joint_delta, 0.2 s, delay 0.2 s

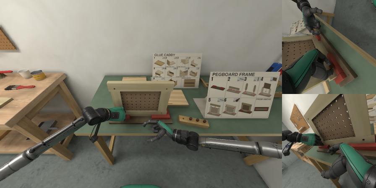R joints 57 58 -106 105 -126 -23 -112, 368 -30 52, -16 91 -39, 96 24 15, 67, tips 15 6 124, 24 88 126, 7 88 126, -10 40 66, -21 39 60. L joints 19 48 -40 116 42 -46 -60, 476 133 56, 69 14 -71, -2 98 17, 4, tips 15 -33 124, 16 -59 126, 7 -45 63, -10 -43 56, -22 -42 51. Torso joints 342. Base. Head 0 39. Camera 103 0 557, 75 0 -66, 0 -100 0

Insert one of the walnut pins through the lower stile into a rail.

R500500500500500500500499t500499500i500500500m500501500r500500500l500500500 L504498499496503500497496t501492498i501509497m500500500r500500500l501501500 B500500500 E500500
